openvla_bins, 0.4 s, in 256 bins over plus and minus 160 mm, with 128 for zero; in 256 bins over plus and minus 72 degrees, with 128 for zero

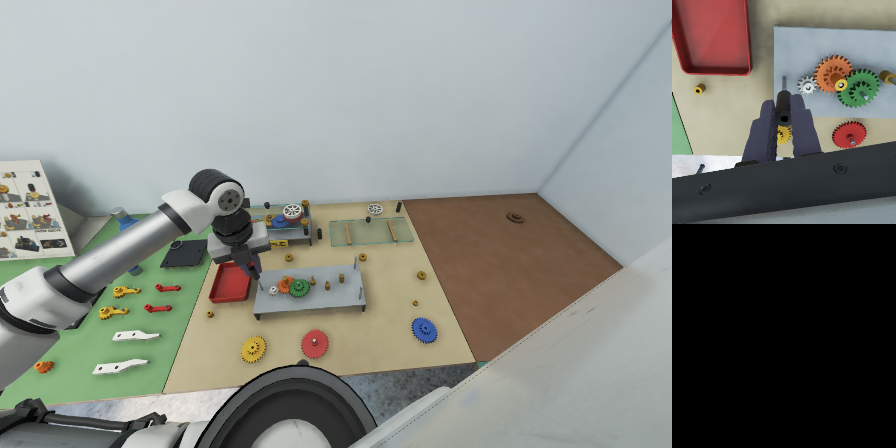R -197 106 531, 0 71 71, 94 -24 24, 14. Base. Camera 594, 0 -71 -71

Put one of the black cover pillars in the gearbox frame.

128 132 132 128 128 128 0 128 128 128
